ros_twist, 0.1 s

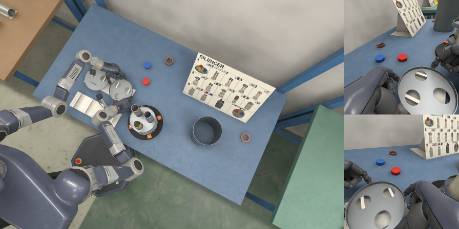R 480 -51 30, 35 35 -87, 71 -70 0, 55, tips 11 -1 124, 13 94 125, 6 44 74, -10 40 66, -22 39 60. L 563 36 29, -34 -36 -87, -72 69 0, 53, tips 12 -1 124, 13 -93 125, 7 -43 73, -10 -41 65, -21 -39 59. Base. Camera 331 -448 1260, 16 8 -98, 47 -88 1

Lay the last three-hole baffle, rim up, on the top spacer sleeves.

right_twist: {linear: {x: 0.000, y: 0.000, z: 0.000}, angular: {x: 0.00, y: 0.00, z: 0.00}}
right_gripper: {position: 0.040}
right_thumb: {thumb_x: 0.000, thumb_y: 0.009, thumb_z: 0.000}
right_index: {index_x: 0.000, index_y: 0.000, index_z: 0.000}
right_middle: {middle_x: 0.000, middle_y: 0.000, middle_z: 0.000}
right_ring: {ring_x: 0.000, ring_y: 0.000, ring_z: 0.000}
right_little: {little_x: 0.000, little_y: 0.000, little_z: 0.000}
left_twist: {linear: {x: 0.000, y: 0.000, z: 0.000}, angular: {x: 0.00, y: 0.00, z: 0.00}}
left_gripper: {position: 0.037}
left_thumb: {thumb_x: -0.001, thumb_y: 0.033, thumb_z: 0.002}
left_index: {index_x: -0.001, index_y: -0.024, index_z: 0.001}
left_middle: {middle_x: 0.000, middle_y: 0.000, middle_z: 0.000}
left_ring: {ring_x: 0.000, ring_y: 0.000, ring_z: 0.000}
left_little: {little_x: 0.000, little_y: 0.000, little_z: 0.000}
cmd_vel: {linear: {x: 0.000, y: 0.000}, angular: {z: 0.00}}
